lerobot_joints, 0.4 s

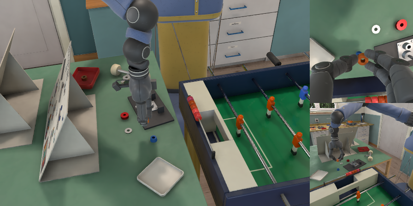R joints 112 22 -124 79 -69 24 -37, 914 -180 864, -1 0 -100, -100 -3 1, 12, tips 0 -18 176, 15 16 178, -15 19 178. Torso joints 564. Base. Camera 1699 -81 1576, -77 -6 -64, -2 100 -6
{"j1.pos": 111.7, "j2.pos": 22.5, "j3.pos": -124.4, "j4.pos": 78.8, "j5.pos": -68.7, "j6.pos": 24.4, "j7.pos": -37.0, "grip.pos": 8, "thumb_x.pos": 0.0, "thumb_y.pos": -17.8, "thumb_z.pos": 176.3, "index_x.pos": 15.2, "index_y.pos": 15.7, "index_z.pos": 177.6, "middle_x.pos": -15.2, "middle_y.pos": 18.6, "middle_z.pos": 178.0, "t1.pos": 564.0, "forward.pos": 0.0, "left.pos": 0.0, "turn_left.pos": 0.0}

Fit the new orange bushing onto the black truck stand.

{"j1.pos": 115.6, "j2.pos": 26.9, "j3.pos": -124.2, "j4.pos": 92.8, "j5.pos": -68.0, "j6.pos": 22.3, "j7.pos": -45.6, "grip.pos": 0, "thumb_x.pos": 0.0, "thumb_y.pos": -1.9, "thumb_z.pos": 170.1, "index_x.pos": 15.2, "index_y.pos": 4.4, "index_z.pos": 173.3, "middle_x.pos": -15.2, "middle_y.pos": 6.2, "middle_z.pos": 173.6, "t1.pos": 564.5, "forward.pos": 0.1, "left.pos": 0.2, "turn_left.pos": 0.0}
